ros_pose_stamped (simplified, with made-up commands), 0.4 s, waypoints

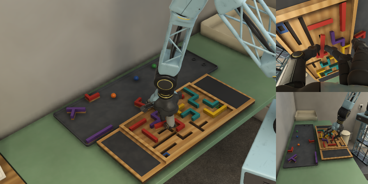R 558 -37 100, 15 -19 -97, 76 -61 23, 9, tips 0 -16 176, 30 100 173, 0 16 178, -30 100 173. Base. Camera -21 1083 1231, 42 -67 -61, -88 -48 -7
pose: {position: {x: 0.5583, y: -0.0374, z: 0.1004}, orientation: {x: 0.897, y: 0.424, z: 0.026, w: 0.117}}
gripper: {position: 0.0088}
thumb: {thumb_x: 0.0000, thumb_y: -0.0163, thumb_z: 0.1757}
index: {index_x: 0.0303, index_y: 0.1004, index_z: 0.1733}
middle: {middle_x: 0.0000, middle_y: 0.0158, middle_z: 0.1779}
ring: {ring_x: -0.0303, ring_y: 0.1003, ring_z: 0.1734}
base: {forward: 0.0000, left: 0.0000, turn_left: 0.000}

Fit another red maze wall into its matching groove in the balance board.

pose: {position: {x: 0.5127, y: 0.0238, z: 0.1005}, orientation: {x: 0.835, y: 0.534, z: 0.042, w: 0.126}}
gripper: {position: 0.0000}
thumb: {thumb_x: 0.0000, thumb_y: -0.0121, thumb_z: 0.1743}
index: {index_x: 0.0303, index_y: 0.1006, index_z: 0.1732}
middle: {middle_x: 0.0000, middle_y: 0.0083, middle_z: 0.1754}
ring: {ring_x: -0.0303, ring_y: 0.1005, ring_z: 0.1733}
base: {forward: 0.0001, left: 0.0000, turn_left: 0.000}
